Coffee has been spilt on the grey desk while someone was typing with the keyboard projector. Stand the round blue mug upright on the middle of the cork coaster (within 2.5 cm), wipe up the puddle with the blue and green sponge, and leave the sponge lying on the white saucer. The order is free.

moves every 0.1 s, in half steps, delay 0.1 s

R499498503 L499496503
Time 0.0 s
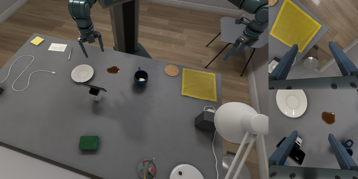C560 R448640386500600500587500549080e452577411 L634640384500600500587500550080e620577406

R500498496499502498500 L492496502
R498498485497506499500 L483496503497502499500
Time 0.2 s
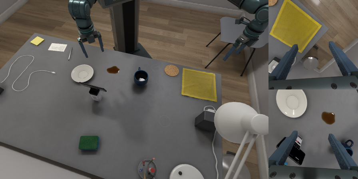C560 R448640386500600500587500549080e452577411 L634640384500600500587500550080e620577406

R497498465494512497500 L463496502495504498500
R494496444491520496500 L440496503494506497500
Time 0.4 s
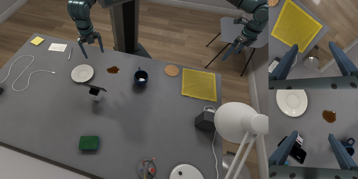C560 R448640382501600498589500546080e451577409 L630640384500600499588500548080e617577407

R490496423485528494500 L416496505491508496500
R489494410483532494500 L403494506490508494500
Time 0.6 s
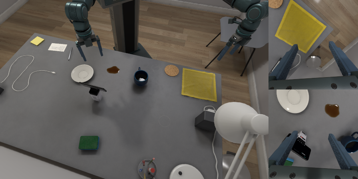C560 R448639377502600495592500539080e450577407 L624640384502600497588500547080e613577408

R490492403481534495500 L395494505487508493500
R489492401482534496500 L397494504487510493500
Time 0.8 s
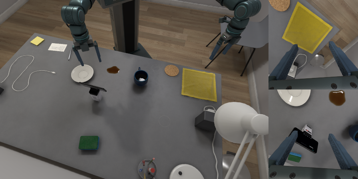C560 R446639364503599486597500525080e448577398 L611639385504600492590500543080e598577413

R490490400480534497500 L395494505488510495500
R489488401481534499500 L395492505488510495500
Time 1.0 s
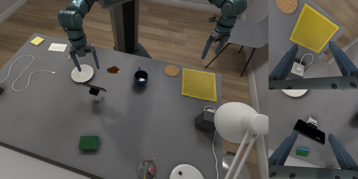C560 R445638353503598480599500513080e447577391 L600639385506599487592499540080e587577417

R487486402479536500500 L394492506486510496500
R485484403479536500500 L395490505486510496500
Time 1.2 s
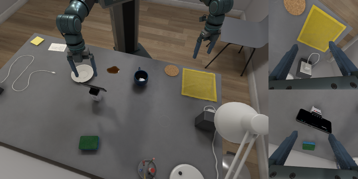C560 R444638345501597475600500503080e447577388 L592639385507598484593499537080e582577418

R485482403480536502500 L393490505486508496500
R485482403481534503500 L395490504487508498500
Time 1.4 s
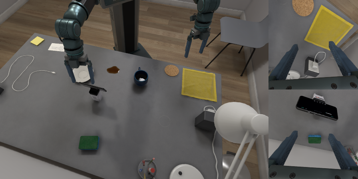C560 R442636332496594467599500487080e448577379 L578638385509597478594499534080e567577424

R486480400480534504500 L394490506487510498500
R484478401481534506500 L395490505487510498500
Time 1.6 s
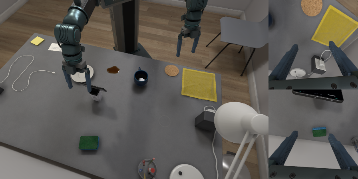C560 R441635324491592463597500478080e449577375 L569637385509596474595500532080e562577426

R484478406482534508500 L395488505486510496500
R483476404482536508500 L394488506486510496500
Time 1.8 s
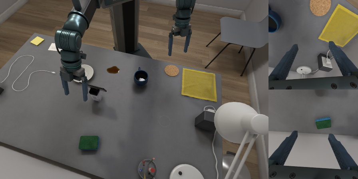C560 R440633314485590458594500466080e451577368 L559636385509595470596500528080e553577429

R483474404482536508500 L394488506487510498500
R482474405483536510500 L394486506486510499500
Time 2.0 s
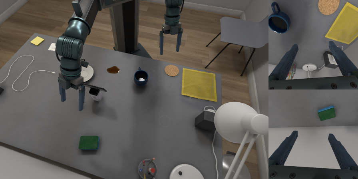C560 R438631304476586455589500454080e453577359 L547635386510593465597499525080e543577433

R483472407483534511500 L395486505486510499500
R484470408484534513500 L395486505487510498500
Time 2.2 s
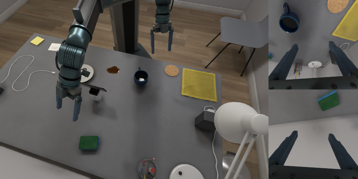C560 R436628291465582454580500440080e458577345 L533634386509591459598500520080e530577437

R485470415486532512500 L402486504487508498500
R486472425488530511500 L412486506488508500500
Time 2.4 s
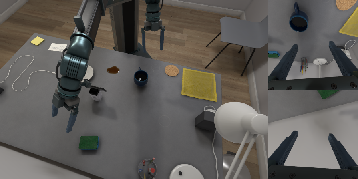C560 R434626283459579454575501433080e460577340 L525633386509589456598499518080e525577438

R488476445490524510500 L432488506491508500500
R494482464494514506500 L459492504
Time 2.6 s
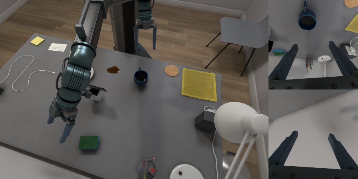C560 R433624276451575456567500426080e463577331 L516632386508588452599500515080e518577441

R497488483497506504500 L479494503496502500500
R500492496498502501500
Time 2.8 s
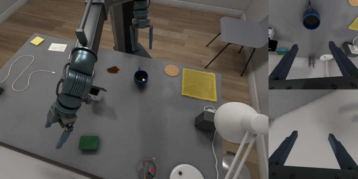C560 R432623272448573457564500423080e465577324 L512631386507587451599500514080e514577442

hold
hold
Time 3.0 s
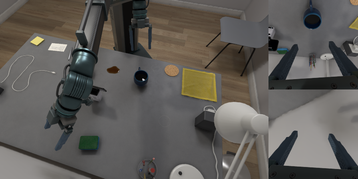C560 R432623272447573457564500423080e465577324 L512631386507586450599500514080e513577442

R499494503500500500500
hold
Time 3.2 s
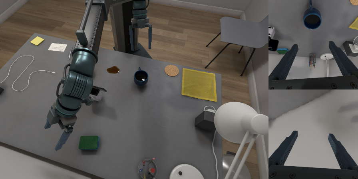C560 R432623272447573457564500423080e465577325 L512631386507586450599500514080e514577442

L500496504
hold
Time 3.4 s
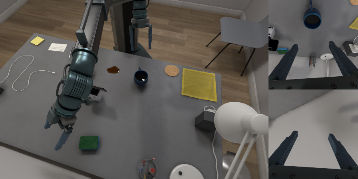C560 R432623272447573457564500423080e465577325 L512631386507587450599500514080e514577442

hold
L502498503
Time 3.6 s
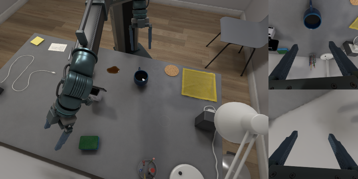C560 R432623272447573457564500423080e465577325 L512631387507586450599500514080e514577443

hold
hold
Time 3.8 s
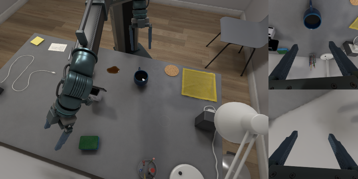C560 R432623272447573457564500423080e465577325 L512631387507587450599500514080e514577443

R502496503
R502502503e502508499 L499504503e500508500
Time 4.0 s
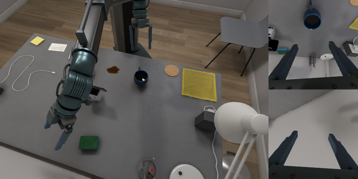C560 R432623272447573457564500423080e465577325 L512631387507587450599500514080e514577443

R501514502e501520497 L499518503e500520500
R501530502e501536497 L501532502e500536500
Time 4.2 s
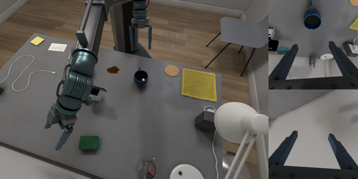C560 R432625272447573457564500423080e465578325 L512633387507587450599500514080e514578443

R501542502e498542497 L501544502e503542496
R500552504e495546496 L502554503e502546492
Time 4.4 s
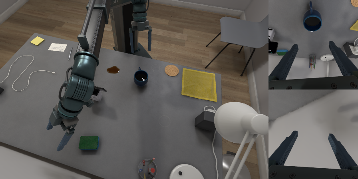C560 R432628272447573457564500423080e465580324 L512636387507587450599500514080e514580443

R500554504e495546496 L502556503e502546492
R501552502e497546495 L502556503e501546493
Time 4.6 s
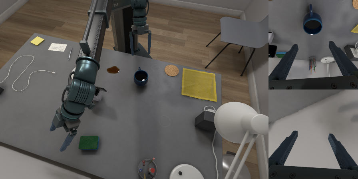C560 R432634272448574457564500423080e464586324 L512642387507587452599500514080e514586442

R501548502e501546497 L499552503e501546497
R501548502e499546498 L499552503e499546498
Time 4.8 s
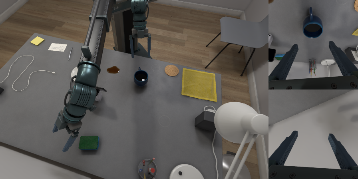C560 R432639272449575458564500423080e464591324 L512647387507588452599500514080e514591442

R502548503e499546498 L499552503e501546497
R502548503e499546498 L501552502e501546497
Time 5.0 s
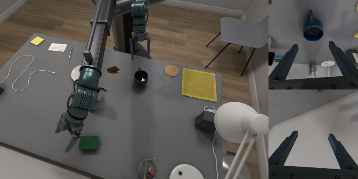C560 R432644272449575458564500423080e464596324 L512652387507587452599500514080e514596442

R501546502e500546500 L501550502e502546499
R501546502e499546498 L501552502e501546497
